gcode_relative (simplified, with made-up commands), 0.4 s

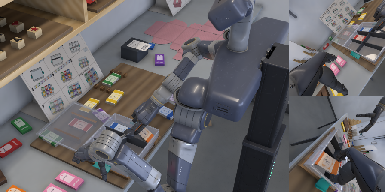R 367 68 82, 52 -1 -86, 0 100 -1, 46, tips 15 15 124, 23 76 126, 6 76 125, -10 43 56, -22 42 51. L 342 402 173, 0 0 -100, -94 34 0, 96, tips 15 12 123, 21 -106 124, 4 -106 125, -13 -107 122, -28 -104 102. Base. Camera -250 1098 1188, 39 -68 -62, -87 -50 0

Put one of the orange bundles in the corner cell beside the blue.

T1 G91 G1 X-1.1 Y0.6 Z-3.7 A-0.1 B0.0 C0.5 S30.9
T1 M100 (thumb) -0.2 -2.9 0.7
T1 M100 (index) -0.4 1.9 1.2
T1 M100 (middle) 0.4 1.4 0.7
